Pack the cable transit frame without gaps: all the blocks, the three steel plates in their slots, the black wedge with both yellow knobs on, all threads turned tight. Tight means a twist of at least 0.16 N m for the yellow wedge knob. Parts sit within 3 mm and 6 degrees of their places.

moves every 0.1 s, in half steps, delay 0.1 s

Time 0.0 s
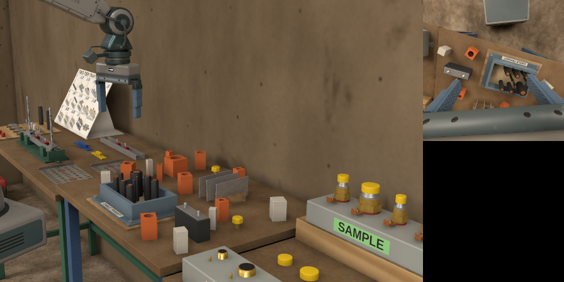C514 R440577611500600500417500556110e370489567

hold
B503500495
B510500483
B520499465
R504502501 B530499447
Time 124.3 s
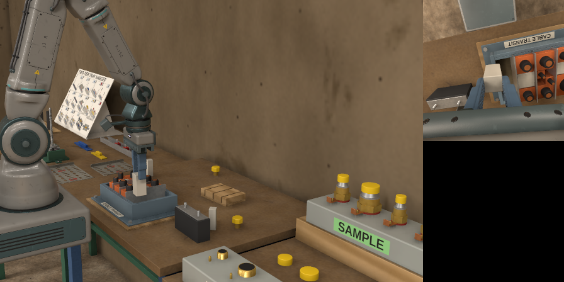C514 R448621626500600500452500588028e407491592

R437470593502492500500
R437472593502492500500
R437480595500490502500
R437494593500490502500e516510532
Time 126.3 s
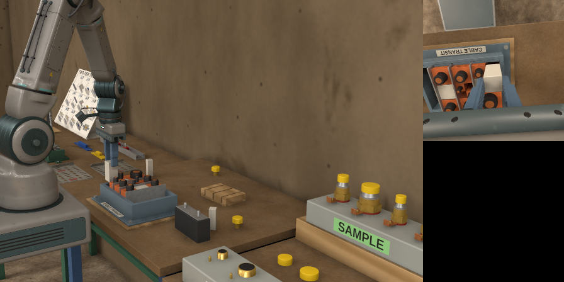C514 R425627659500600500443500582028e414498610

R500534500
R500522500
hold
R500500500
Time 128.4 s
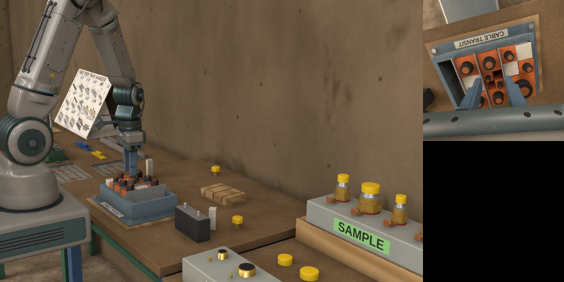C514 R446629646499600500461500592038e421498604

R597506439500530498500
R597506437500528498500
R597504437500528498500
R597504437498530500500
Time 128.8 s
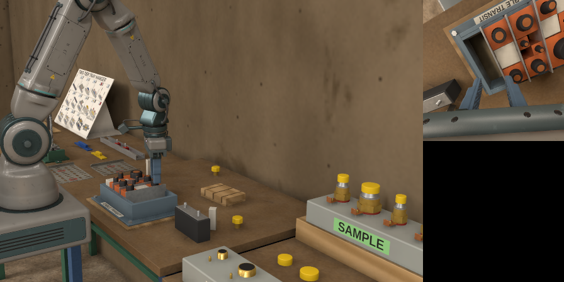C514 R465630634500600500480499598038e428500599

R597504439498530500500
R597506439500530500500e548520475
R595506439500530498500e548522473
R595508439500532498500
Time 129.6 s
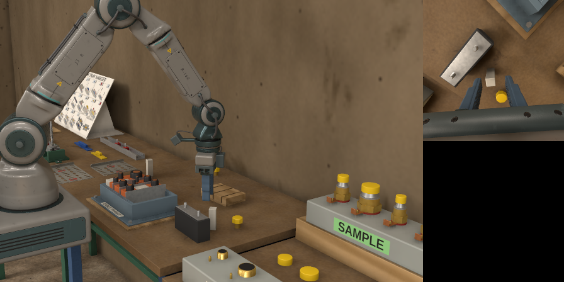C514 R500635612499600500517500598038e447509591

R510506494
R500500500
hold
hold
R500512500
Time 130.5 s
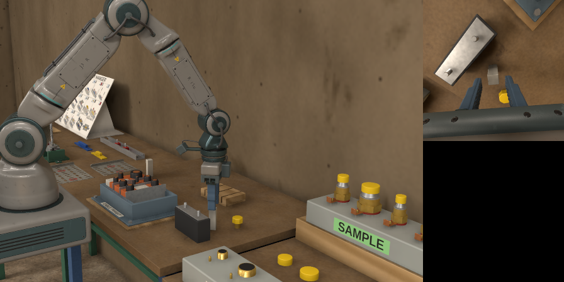C514 R501641611500600500517500599038e451513592

R500508500
hold
R500500500500500500462
hold
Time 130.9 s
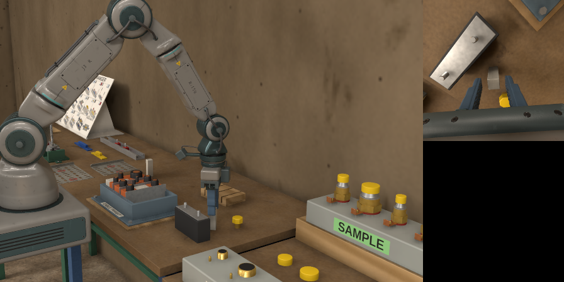C514 R501643611501600499516500599037e452514593

hold
hold
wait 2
R494474504
R486448510
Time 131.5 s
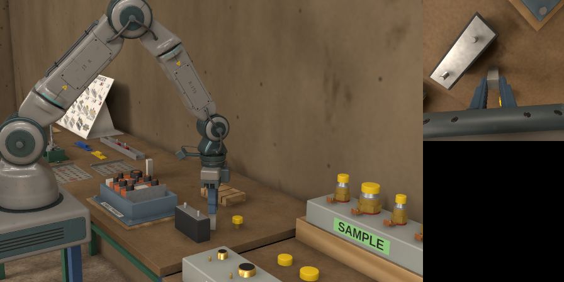C514 R501643611501600499516501599018e451513593

R472424520
R458418528500498502500
R446428539500488502500
R433446545500474502500
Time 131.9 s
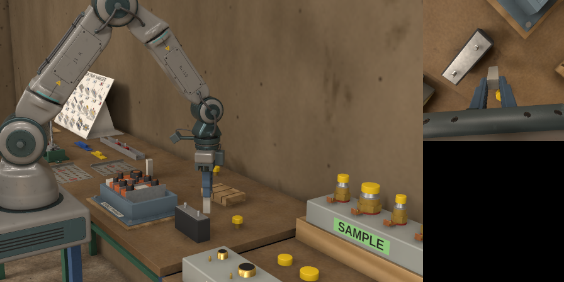C514 R495628615501600499515500599018e438503592

R423466553500466500500
R415476557500464500500
R411482561502464502500
R411484563502464502500
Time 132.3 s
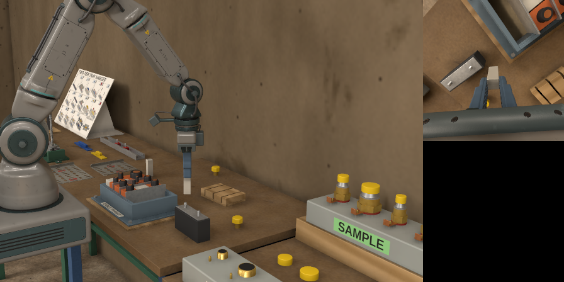C514 R479621626501600499491501600018e426498594

R411486563500464502500
R411486561500464500500
R411486561500464500500
R413486559500464500500
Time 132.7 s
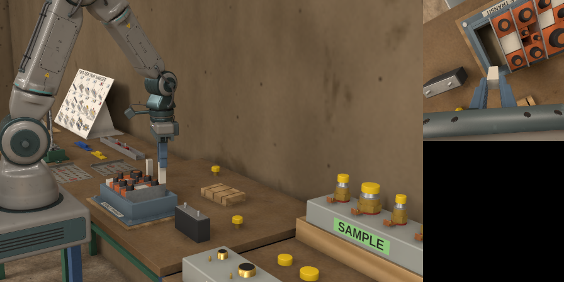C514 R461618638500600500467500594018e417495596

R421490555500464502500
R431498547500468502500
R444508539500478502500
R454516531500488502500
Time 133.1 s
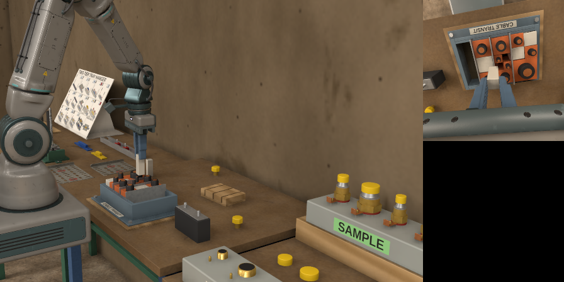C514 R445617649500600499446500584018e413494599

R474514520
R490506506
hold
hold
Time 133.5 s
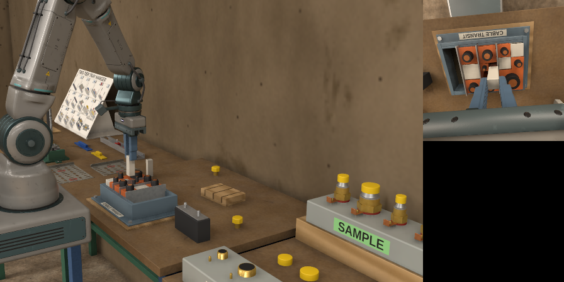C514 R441619652499600499443500582018e414495601

hold
R502512500500500498500
R500526500
R500534500e526512514
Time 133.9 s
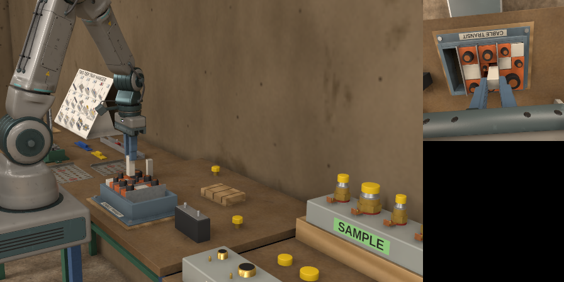C514 R441620652500600500443500582018e415495602

R500534498
R500534498
R500534498500500498500
R500536500
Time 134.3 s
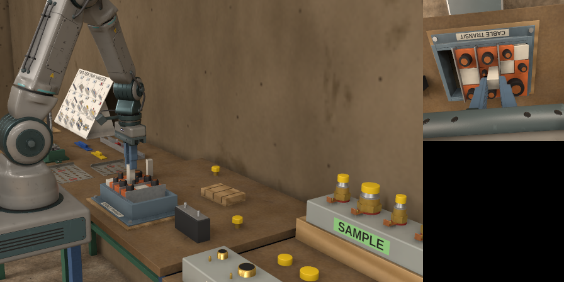C514 R441627652500600500443500582018e420498605

R500534498
R500524498
hold
hold
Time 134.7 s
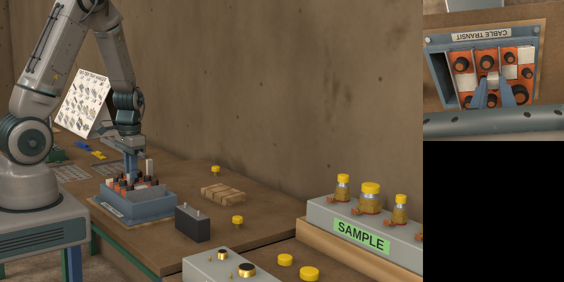C514 R441633651501600499443501582018e423500609

hold
R500500500500500500510
R500500500500500500506
hold
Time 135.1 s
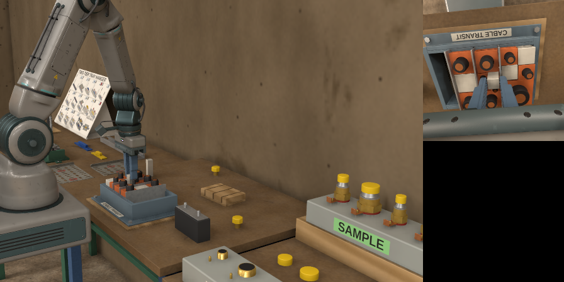C514 R441633651501600499443501582028e422500609

hold
hold
hold
R502482516500502500514
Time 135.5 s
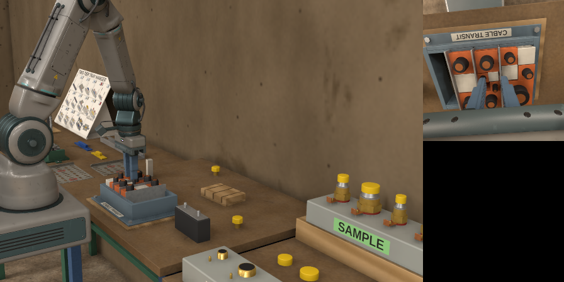C514 R441633651501600499443501582024e422500609

R504468538
R505476572500504500500
R507496598500508500500
R509510614500508502500
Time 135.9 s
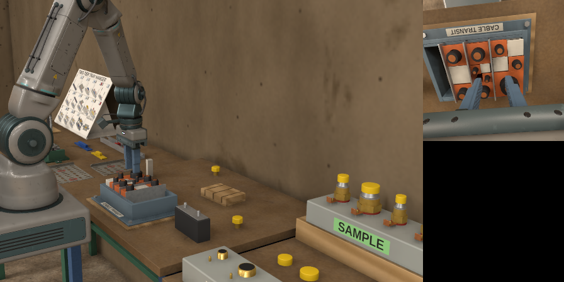C514 R441629661501600500445501583038e423502613

R511514614500508500500
R509512612500508500500
R509512614502510500500
R509512616502510500500
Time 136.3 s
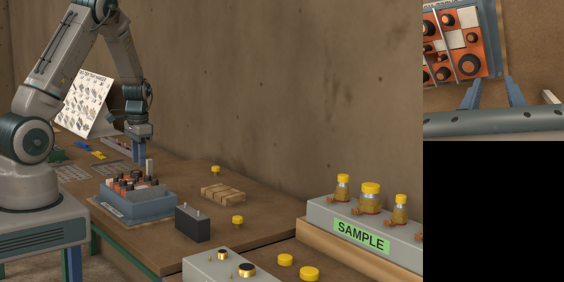C514 R443631684500600499450501587038e427511628

R511514614502508500500
R509512614502508500500
R511512612502508500500e511568566
R509510602500508500500e509568560
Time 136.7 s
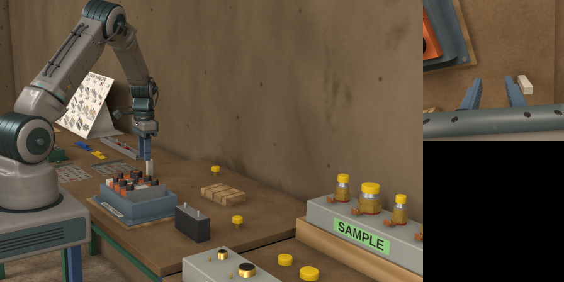C514 R445634705500600500455500589038e429520638

R509510586500506500500
R503506552502504500500
hold
R500498500
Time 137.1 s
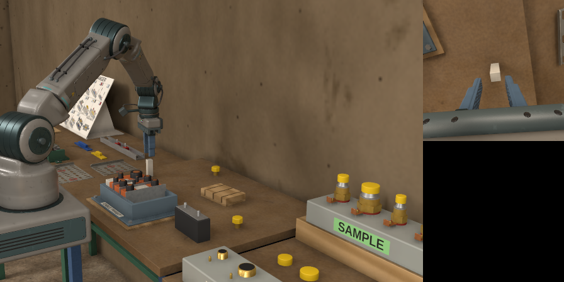C514 R447636722500600499459501591038e430532649

hold
hold
R500514500500498500500
R500528498500496500500
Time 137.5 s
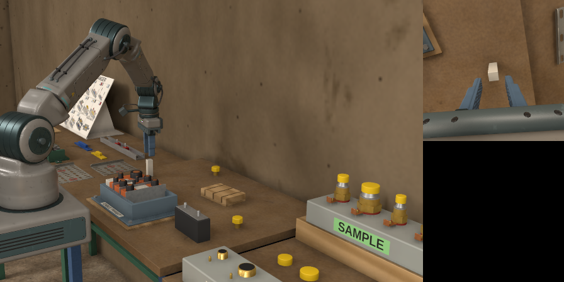C514 R447636722500600500459500591038e430532649

R500538498500494500500
R500534500
R500522498500496500500
hold
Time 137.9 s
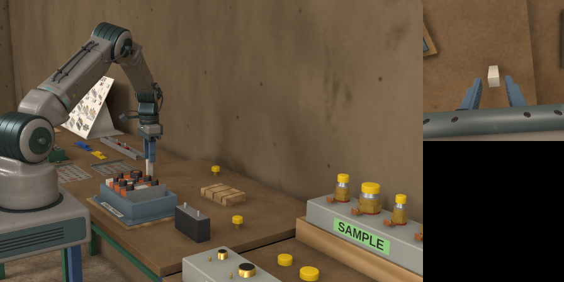C514 R446643722500600500456500590038e431536651

hold
R500498500500500498462
hold
hold
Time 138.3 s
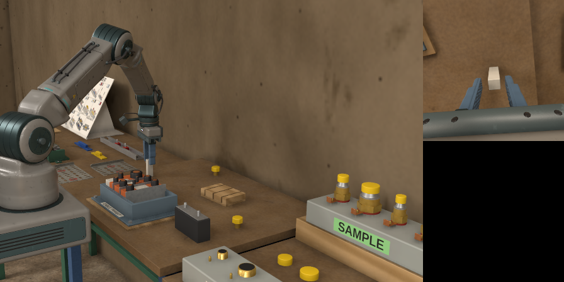C514 R447643722501600500455500590018e430536651

hold
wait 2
R500478488
R500458470
R503446438500498502500
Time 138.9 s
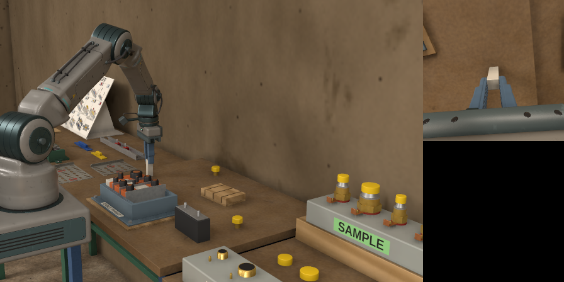C514 R447641721501600500455500590018e430532648

R501452412500496502500
R503456398500494502500
R499456396500494500500
R501456396498494500500
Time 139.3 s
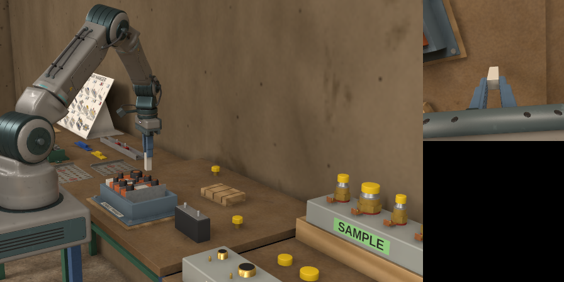C514 R447631703500600501453499588018e429517634

R501456396498494500500
R501458394498494502500
R501458394500494502500
R501458396500494502500
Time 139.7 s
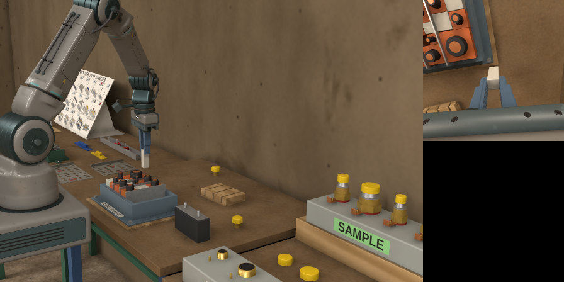C514 R447622682500600500449500586018e425504617

R503458396498492500500
R501470394498492500500
R501486394498494500500
R501508412
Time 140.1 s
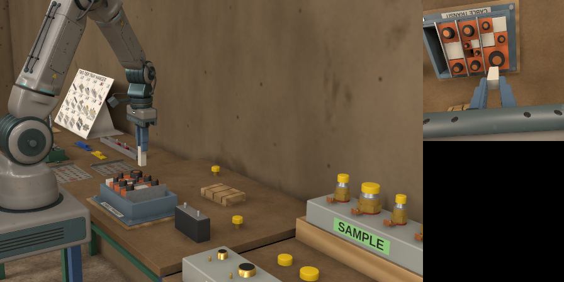C514 R447615661500600500445500583018e417496602

R503524440500498500500
R502522470
R500510488
hold
